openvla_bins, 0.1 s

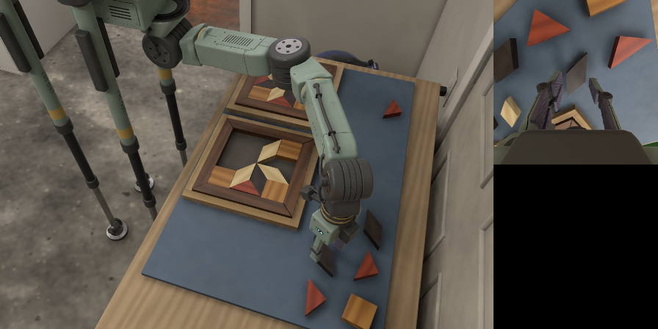R 169 176 892, 1 61 79, -77 51 -39, 47. Base. Camera 878, 0 -61 -79

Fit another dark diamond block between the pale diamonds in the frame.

128 129 129 128 128 128 99 128 128 128
